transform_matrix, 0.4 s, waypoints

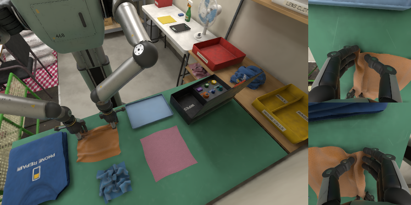R 377 -165 18, -2 0 -100, -100 -1 2, 17, tips 0 -21 144, 23 17 146, 0 13 147, -23 11 146. L 378 31 19, -1 0 -100, 100 0 -1, 20, tips 0 20 144, 23 -11 147, 0 -17 146, -23 -20 146. Base. Camera 863 121 820, -55 21 -81, 36 93 0
right matrix: 0.006 -1.000 -0.015 0.377 -1.000 -0.006 -0.003 -0.165 0.003 0.015 -1.000 0.018; gripper: 0.017; thumb: 0.000 -0.021 0.144; index: 0.023 0.017 0.146; middle: 0.000 0.013 0.147; ring: -0.023 0.011 0.146
left matrix: 0.000 1.000 -0.011 0.378 1.000 0.000 0.002 0.031 0.002 -0.011 -1.000 0.019; gripper: 0.020; thumb: 0.000 0.020 0.144; index: 0.023 -0.011 0.147; middle: 0.000 -0.017 0.146; ring: -0.023 -0.020 0.146
base: 0.000 0.000 0.000

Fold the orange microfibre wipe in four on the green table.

right matrix: 0.006 -1.000 -0.015 0.366 -1.000 -0.006 -0.003 -0.165 0.003 0.015 -1.000 0.018; gripper: 0.055; thumb: 0.000 -0.036 0.145; index: 0.023 0.033 0.147; middle: 0.000 0.036 0.146; ring: -0.023 0.033 0.146
left matrix: 0.001 1.000 -0.012 0.365 1.000 -0.001 0.002 0.030 0.002 -0.012 -1.000 0.019; gripper: 0.049; thumb: 0.000 0.035 0.145; index: 0.023 -0.033 0.147; middle: 0.000 -0.033 0.147; ring: -0.023 -0.033 0.147
